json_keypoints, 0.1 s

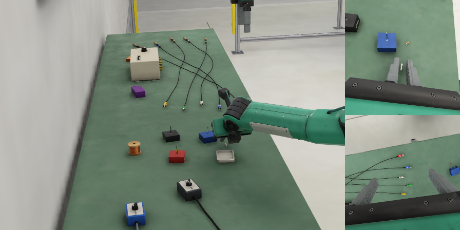R 567 -400 293, 0 0 -100, 0 100 0, 110. L 680 -58 31, 8 -76 -65, -99 -11 0, 15. Camera 894 1534 735, -3 -93 -36, -100 5 -5
{"right": {"points": [567.1, -399.8, 413.5, 566.9, -464.7, 293.4, 567.0, -334.7, 293.5]}, "left": {"points": [670.3, 32.3, 108.8, 662.7, -60.3, 30.9, 697.7, -56.3, 30.7]}}

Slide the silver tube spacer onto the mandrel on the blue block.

{"right": {"points": [567.1, -399.7, 413.4, 567.0, -464.7, 293.4, 567.1, -334.7, 293.4]}, "left": {"points": [670.4, 30.1, 104.6, 662.4, -62.5, 26.7, 697.4, -58.6, 26.5]}}
